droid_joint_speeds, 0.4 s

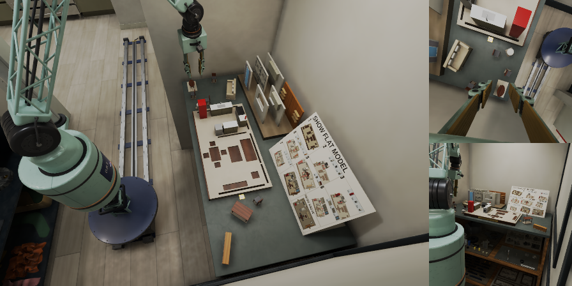R joints -25 35 106 10 37 103, 693 351 175, -1 11 -99, -100 -9 0, 52. Torso joints 176. Base. Camera 540 -605 949, 14 52 -84, 96 -28 -1

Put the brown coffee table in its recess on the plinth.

[-0.19, 0.18, 0.02, 0.05, -0.26, 0.47, 0.70, 0.000, 0.000, 0.000, 0.000]
